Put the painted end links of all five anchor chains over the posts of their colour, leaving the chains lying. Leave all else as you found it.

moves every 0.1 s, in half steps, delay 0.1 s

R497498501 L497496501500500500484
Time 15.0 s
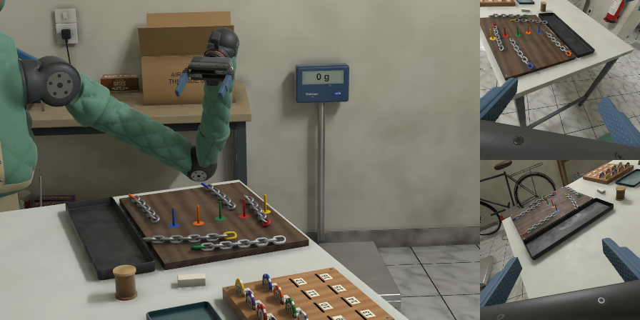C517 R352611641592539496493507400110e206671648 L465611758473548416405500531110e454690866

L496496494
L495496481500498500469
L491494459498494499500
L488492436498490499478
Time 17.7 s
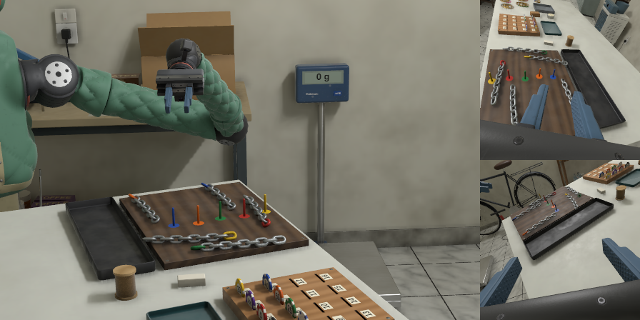C517 R352611641592539496493507400110e206671648 L457607697500542409400500500033e480655847

L474528478506486500500
L467544471512480503500e501530431
L462556467524476504500e501540394
L459560468536476506500e501528373
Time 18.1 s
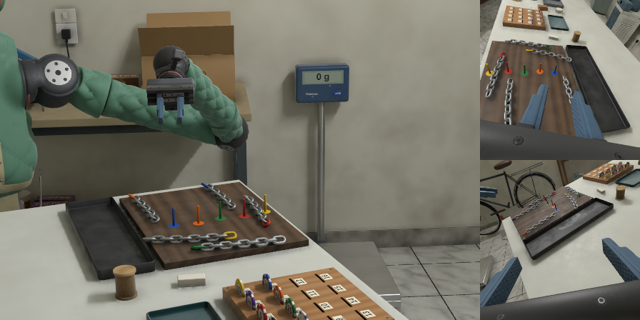C517 R351611641592539496493507400110e206671648 L452614692508547412400499490033e480658839

L458558470546476510500
L460554477555478514500
L462550482558480516500
L465548485558482518500
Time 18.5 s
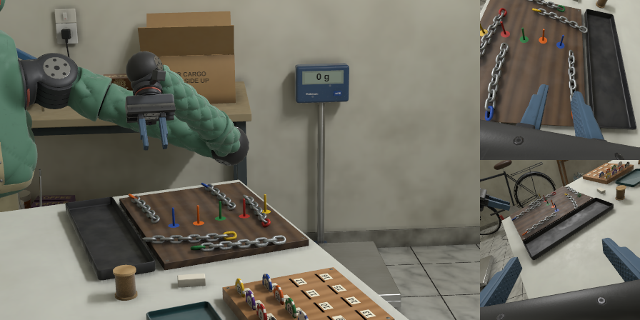C517 R352611641592539496493507400110e206671648 L443629685517578439405498470033e481659804

L468544489553484518500
L467542491551484519500e493474419
L469542491548484520500e510436450
L473542493545486521500e516422466
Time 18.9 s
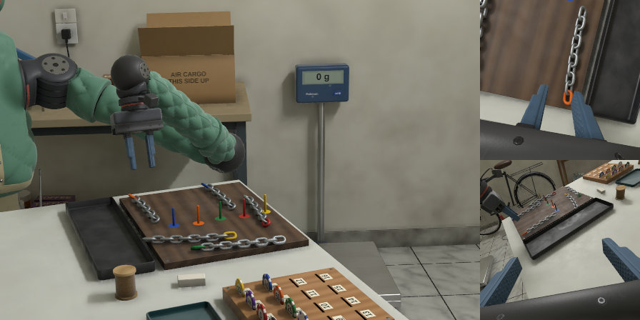C517 R352611641592539496493507400110e206671648 L436640681510597477409499458033e480652787

L480536496534488516500e510446476
L488522497520492510500e502474484
L494510500510496506500e500490489
hold
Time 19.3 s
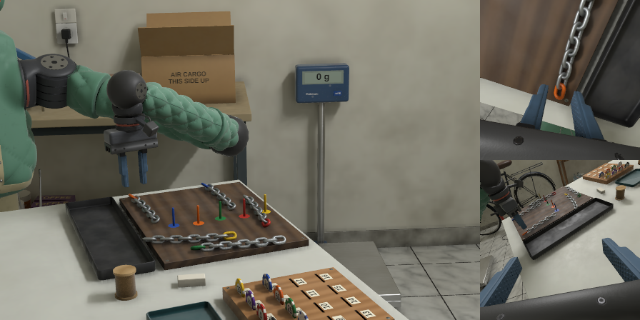C517 R351611641592539496493507401110e206671648 L432647680502600499413501451033e481644784

hold
hold
L497504501e500500500
L498514499e504492506
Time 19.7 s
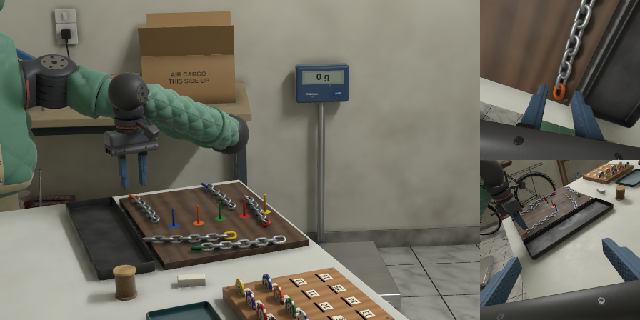C517 R351611641592539496493507400110e206671648 L432647680500600500413500451033e482643784

L498522499498500499500e508482512
L498528499e509480515
L500526500e506486511
L499518502499498502500e502492505
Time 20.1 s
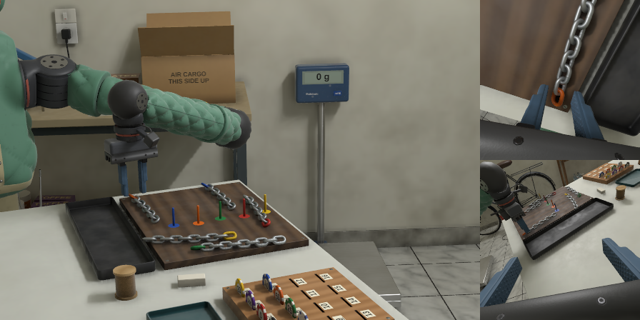C517 R351611641592539496493507400110e206671648 L432652680501600500413500451033e483639787

L497510501e503490503
L499502502500500500468e503486499
L499498502e502492496
hold
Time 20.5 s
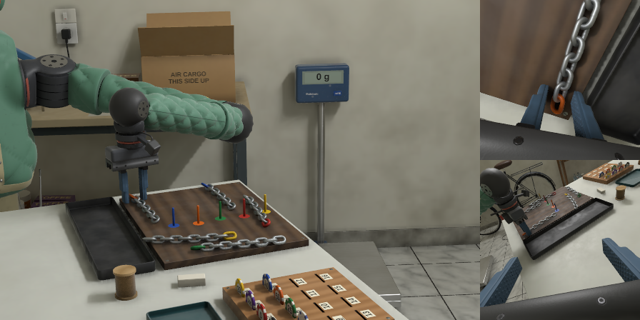C517 R351611641592539496493507400110e206671648 L432656680500600500413500450029e485635789

hold
hold
L499490502e500496496
L504482502498504499500e502480496
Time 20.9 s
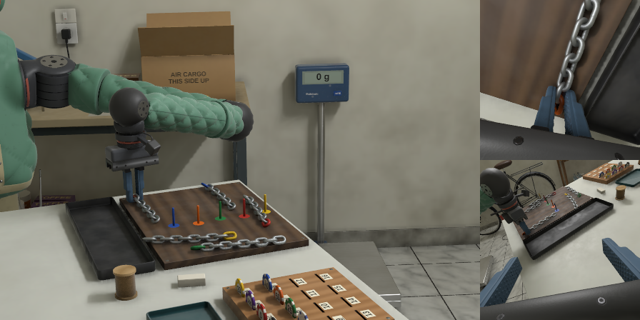C517 R351611641592539496493507400110e206671648 L432656680500600500413500450013e485635789

L514474504500512496500e506458500
L528470505502522490500e508442501
L545466506505534483500e508426506
L560464506506546476500e509426510
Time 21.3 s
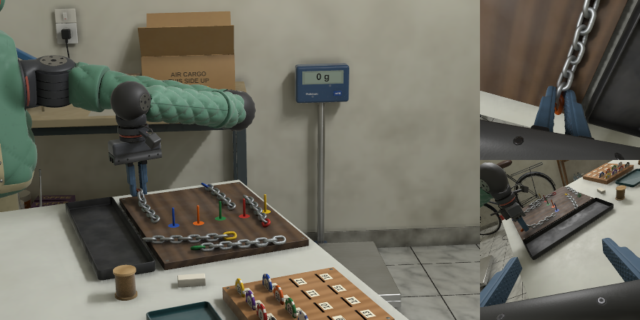C517 R351611641592539496493507400110e206671648 L436651680504600500409504458013e486626790

L578466506502560468500e507448520
L591474505499572461500e507474535
L592474504495574459500e509478551
Re504508502 L592482502492578458500e509500567
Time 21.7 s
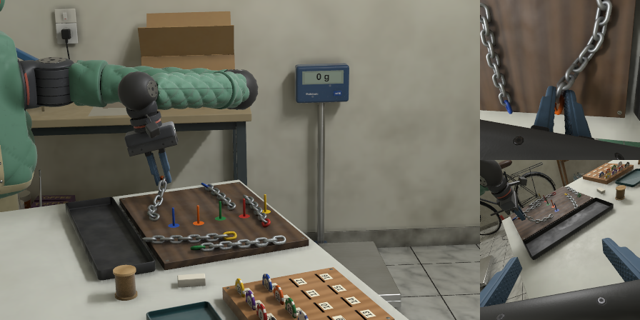C517 R351611641592539496493507400110e206671648 L455645681529595493405530508013e489612801

L587482495486580460500e507514581
L582480486482584464500
L561482473481586473500
L540484460482588480500
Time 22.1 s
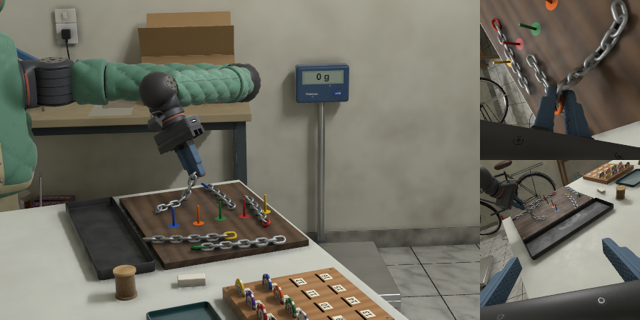C517 R351611641592539496493507400110e206671648 L473641679541583462437556554013e490614820

L517490444484588487500
L495492435489584495500e500508504
L478494428494582500500e502506470
L464496424496580500500
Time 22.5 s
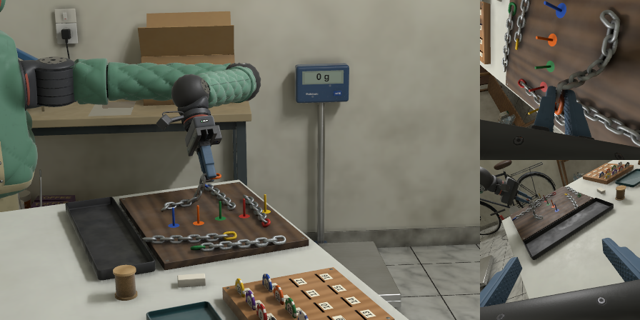C517 R351611641592539496493507400110e206671648 L476640666513576437485565575013e490615824

L457502426497574501500
L461506432497564501500
L467508445497552501500
L475510461498538499500
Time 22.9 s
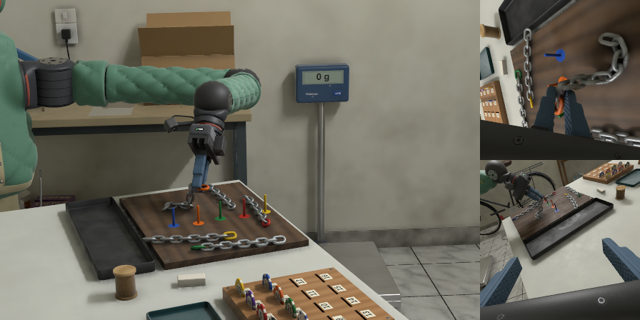C517 R352611641592539496493507400110e207671648 L470641653482575437520566573013e490618812

L482508475498522499500
L488506486500510500500
L493502495500504500500
hold
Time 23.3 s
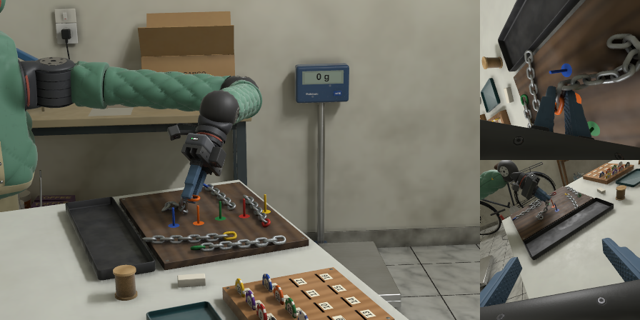C517 R352611641592539496493507400110e207671648 L466644646470575441534566567013e489621804

hold
hold
L498498499
L502500496
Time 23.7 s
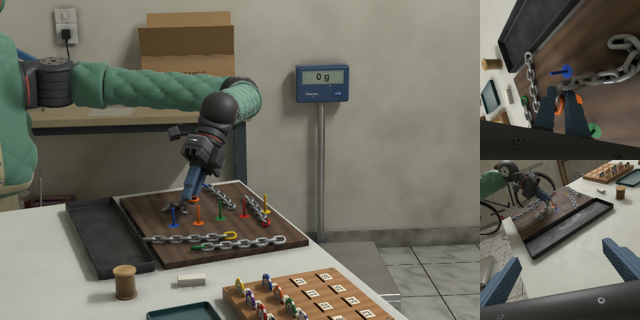C517 R351611641592539496493507400110e206671648 L466645646470575441534566566013e489621804

L504502495
L506504496
L505504498
L503504499
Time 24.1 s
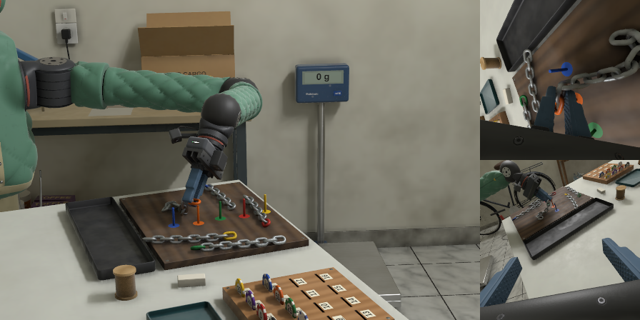C517 R352611641592539496493507400110e206671648 L467646645470575441534566567013e489621803

L500504500
L497506501
L497508501
L497508501
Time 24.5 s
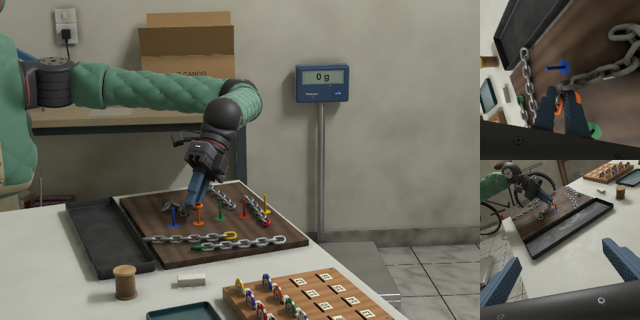C517 R352611641592539496493507400110e206671648 L467648645470575441534566567013e489623803

L497506501
L497506501
L497508501501500498512
L497506501
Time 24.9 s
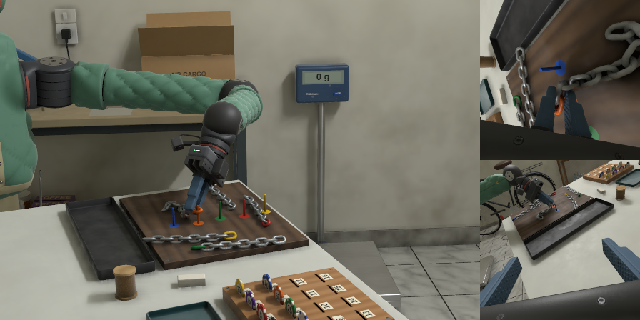C517 R352611641592539496493507400110e206671648 L467650645470575441534566567013e489623803

L497500501500500500500
hold
hold
hold
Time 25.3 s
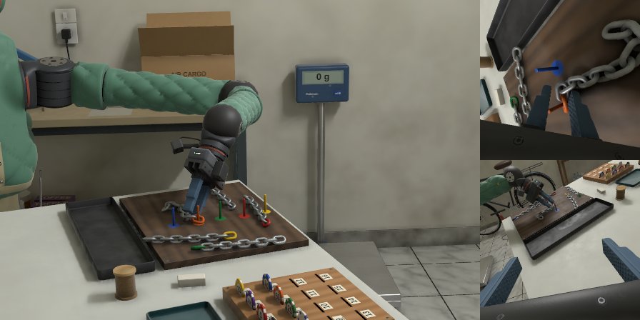C517 R352611641592539496493507400110e206671648 L467651645470575441535566567025e489624803

hold
hold
hold
L498490504
